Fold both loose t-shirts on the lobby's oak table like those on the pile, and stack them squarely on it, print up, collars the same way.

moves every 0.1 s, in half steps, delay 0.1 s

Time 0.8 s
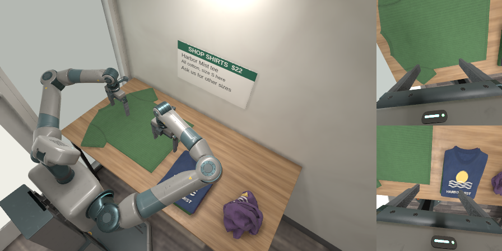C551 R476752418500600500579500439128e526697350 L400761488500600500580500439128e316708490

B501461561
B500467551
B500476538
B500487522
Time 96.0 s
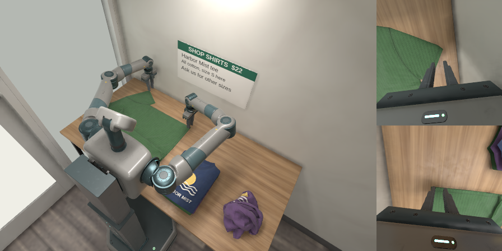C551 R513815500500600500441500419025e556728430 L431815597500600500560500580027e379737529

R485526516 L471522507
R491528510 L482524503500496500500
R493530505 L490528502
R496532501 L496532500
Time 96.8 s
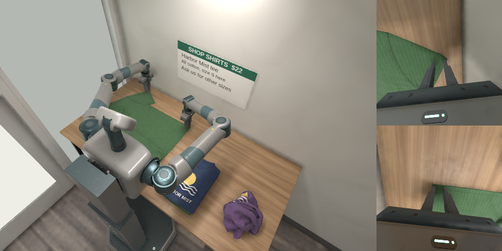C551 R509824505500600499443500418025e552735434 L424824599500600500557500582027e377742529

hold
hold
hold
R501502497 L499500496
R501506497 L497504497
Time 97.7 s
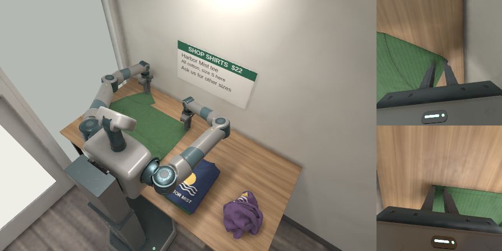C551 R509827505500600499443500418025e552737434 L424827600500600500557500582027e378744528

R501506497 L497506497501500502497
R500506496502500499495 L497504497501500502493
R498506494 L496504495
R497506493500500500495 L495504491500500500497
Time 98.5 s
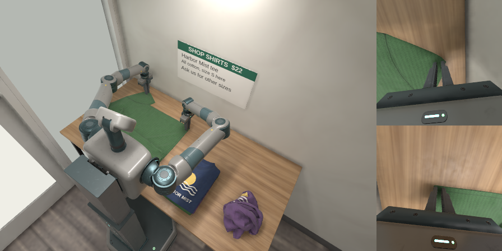C551 R509828504500600500443500418013e552737434 L423828599500600500557500582013e376745528

R496506491 L495504491
R496506491500500500495 L495504491498500501495
R496506491500500500500 L495504491498500501495
hold
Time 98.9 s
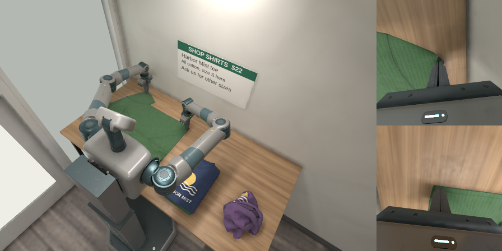C551 R508828503500600500443500418000e552737434 L422828598500600501557499582002e375744528

L497504493
L497504493
hold
hold
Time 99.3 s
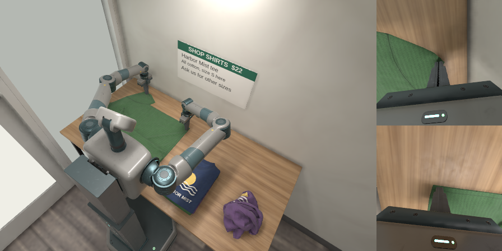C551 R508828503500600501443501418000e552737434 L422828598500600500557500582002e374744528

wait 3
R498498494
R498490494
R496482495
R497476497500500500521
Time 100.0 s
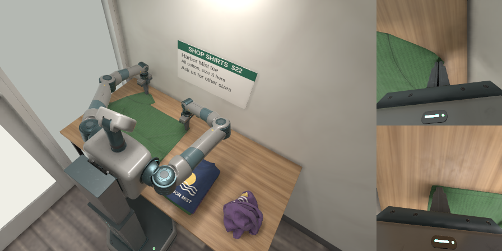C551 R508828503500600500443500418000e552737434 L422828598500600500557500582002e374744528

R495480498
R494488496500500500536
R492494495
R493498494
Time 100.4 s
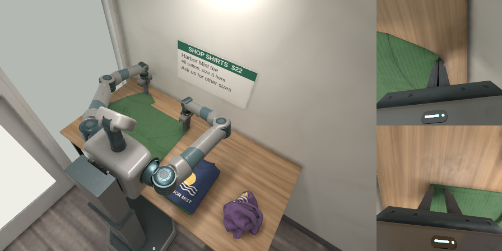C551 R507825503500600500443500418042e552735434 L422828598500600500557500582002e374744528

R494502496
R496508495
R499514496
R499518496
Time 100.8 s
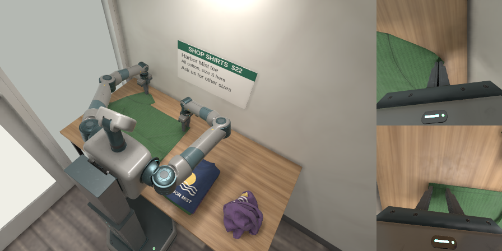C551 R506825502500600500443500418042e552735434 L422828598500600500557500582002e374744528

R499518496
R499516498
R501510497
R501506497500500500494
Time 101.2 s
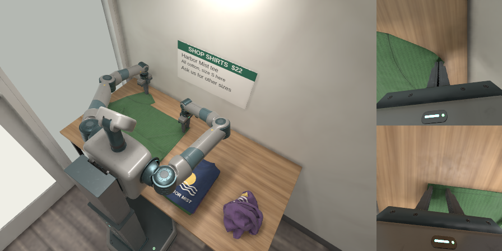C551 R506828502500600500443500418042e552737434 L422828598500600500557500582002e374744528

R498506494
R497506493500500500496 L499504496
R496506491
R496506491500500500495
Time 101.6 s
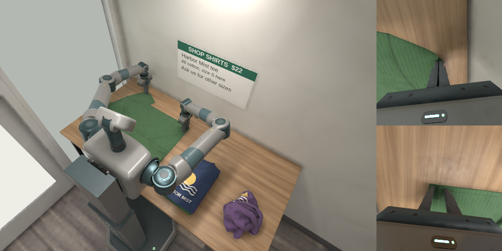C551 R506828502500600500443500418033e552737434 L422828598500600500557500582002e374744528

R496506489
R496506491500500500497
R496506491
R496506491500500500495
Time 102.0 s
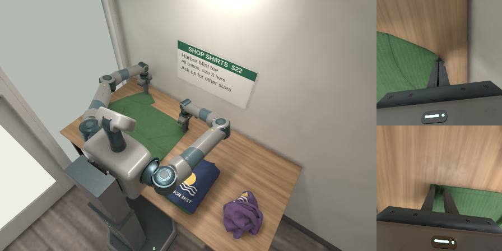C551 R505828501500600500443500418025e552737434 L422828598500600500557500582002e374744528

R496506489
R496506491500500500497
R496506491
R496506491500500500495
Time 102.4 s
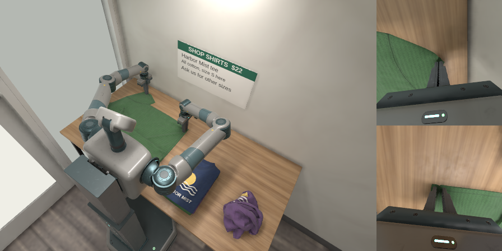C551 R504828500500600500443501418017e552737434 L422828598500600500557500582002e374744528

R496506491
R498506490498500501496
R498506490
R498506490498500501495e497500503
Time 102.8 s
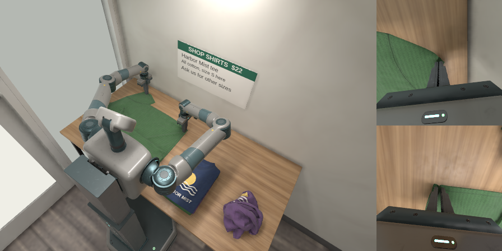C551 R504828499501600501443501418010e553737434 L422828598500600500557500582002e374744528

R496506491500500500495
R496506491
hold
hold
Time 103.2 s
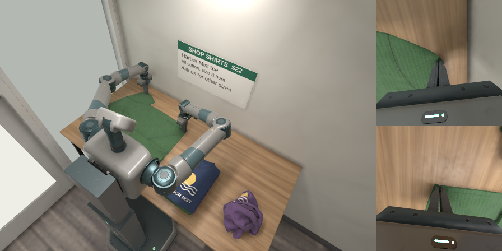C551 R503828499501600500443501418005e553736434 L422828598500600500557500582002e374745528

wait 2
R500498494 L496488495
R500492494502500499500 L495470493
R500488494504500499500 L494454489502500499500
R500484494506500498500 L493444488
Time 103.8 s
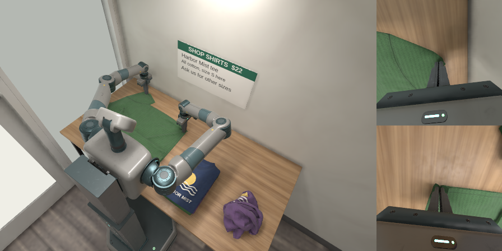C551 R503828498501600500443501418005e553735433 L421827598500600500557500582002e373744528

R499484492506500498500 L492440484
R500484494505500496500 L490440480502500499500
R497484493505500496500 L488438479e471466496
R497484493507500495500 L485436476e466462494
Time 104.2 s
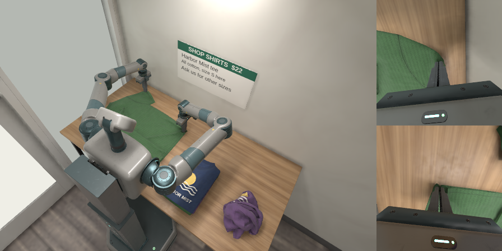C551 R503826498502600503443504418005e554733432 L420819596501600501557499582002e367739528

R496484491507500495500 L481432473502500499500
R496484489507500495500 L479432467
R496484489507500495500 L475430462502500499500
R494482489507500495500 L474432459501500497500
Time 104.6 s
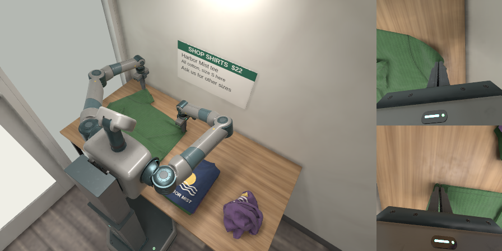C551 R502823497505600507443508418005e554731432 L417809592501600502557498582002e360733527

R493482488509500495500 L470432454
R492482486509500495500 L466432449501500497500
R492484486509500495500 L464436443
R492486484509500495500 L460438440
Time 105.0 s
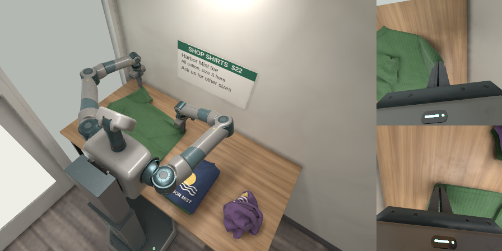C551 R501821495507599511444513418005e555728431 L413798586502600503557496582002e349728524

R492486484509500495500 L459446436502500499500
R491486482509500495500 L456450433
R491486482509500495500 L454456430
R490488480508500493500 L451460427501500497500
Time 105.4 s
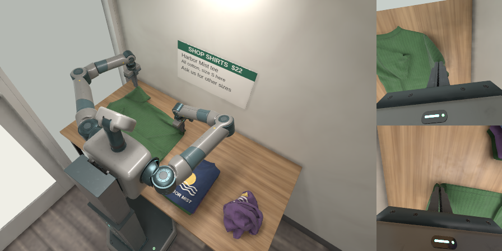C551 R500819493510598516444519419005e555726431 L406789576503600505557495582002e338726520

R490490480508500493500 L450468425
R490492478508500493500 L448476424
R490494478509500495500 L448486424502500499500
R490496480509500495500 L448492424
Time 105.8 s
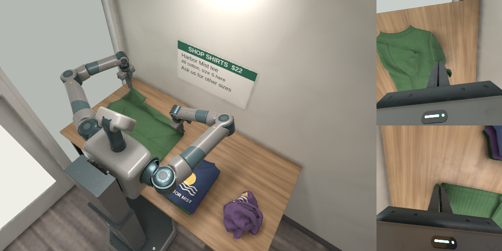C551 R498817490514597520445524420005e555725431 L398784565504600506557493582002e326726514

R490498480509500495500 L448502424502500499500
R488498481509500495500 L448508425
R488500481509500495500 L451518427499500498500
R488502481509500495500 L452524430501500497500
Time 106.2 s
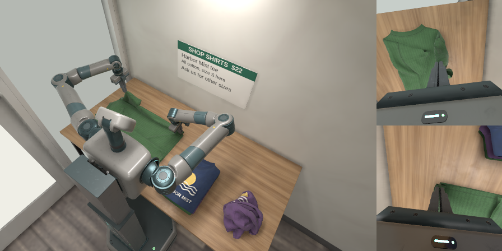C551 R497817488517595525446530421005e555725431 L390784553504600508557491582002e314728506

R491504482509500495500 L455530431
R491506482509500495500 L458536435
R492508484508500493500 L460542438501500497500
R492508486508500493500 L462546444
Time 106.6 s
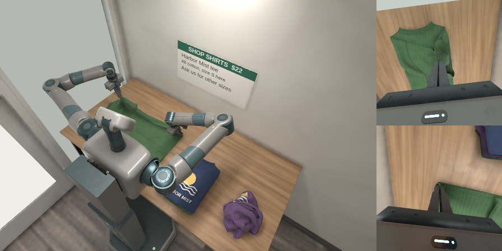C551 R495817485519594529447534423005e554725432 L383788544505600508557490582002e304731498

R492508486509500495500 L466550449
R492510486509502495490 L469554452502500499500
R495510487509500495500 L473556457
R496512489507500495500 L476556460
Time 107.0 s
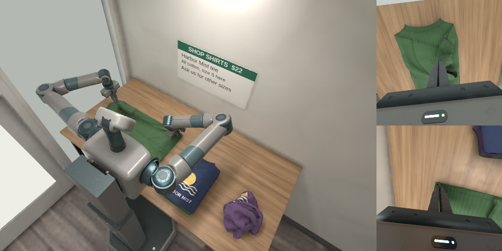C551 R494819483523592533448540425004e553727433 L377797535506599509557489582002e297733490

R496510491507500495500 L478556465501500497500
R496510491507500495500e487510511 L480556469
R497510493507500495500e491506510 L484556474
R497510493507500495500 L488554479502500499500
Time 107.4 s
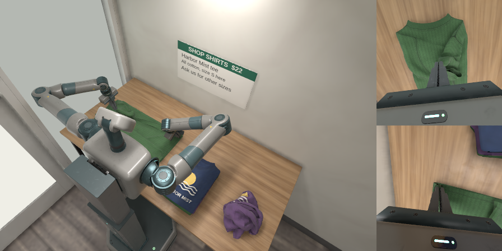C551 R493821482525590537449545426004e551729435 L373806529507599510557488582002e293734484

R500510494 L491552482502500499500
R500510494505500496500 L492548486
R500510494505500496500 L493546488502500499500
R498508494505500496500 L494540489
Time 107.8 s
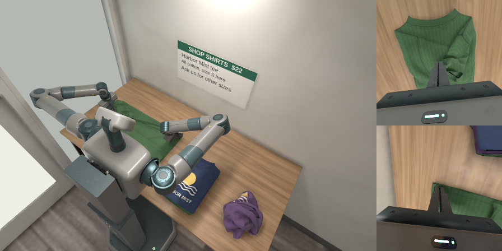C551 R493823481527588539450548428004e550730436 L371815527507599511557487581002e291735482

R499504496 L496528491
hold
hold
hold
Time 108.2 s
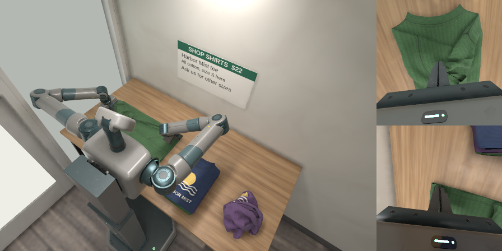C551 R492824481529587541451550429004e549732437 L370821526507599511557487581002e291735481

hold
L499498496
L497496493
R500498496 L493496488
R500498494 L491496482498500501500e494506489
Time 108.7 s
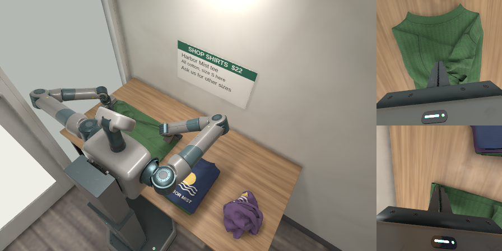C551 R492824481529587541451550429004e549732437 L370821525507599511557487581002e291735481

R497498493 L487496477
L486496473497500503500
R498498494 L485494471497500503500
R500498494 L485494471495500504500
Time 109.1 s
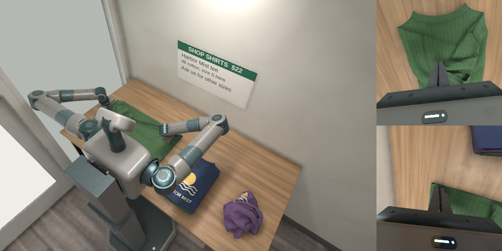C551 R492824480529587541451550429004e549732437 L368821522507599510557488581002e289736479

R499500492 L483496472
L486496475
L488496479498500501500
R498498494 L492496484498500501500
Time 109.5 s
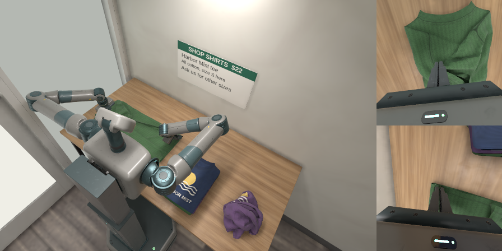C551 R492824480529587541451550429004e549733437 L366820518505600508557490582002e288735476

hold
hold
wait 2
L502490499
L504480505
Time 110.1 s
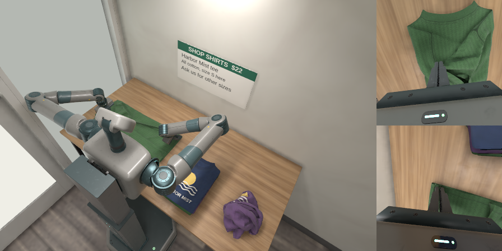C551 R491824479529587541451550429004e549733437 L365820517505600507557491582002e287735475

L508464510
L513450517
L517436522
L518428525
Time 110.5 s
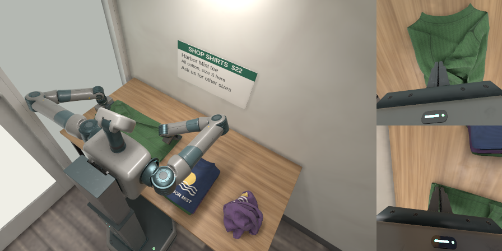C551 R491824479529587541451550429004e549733437 L366816518505600507557491582002e287735476

L519426529
L520426531
L523428534
L524430536
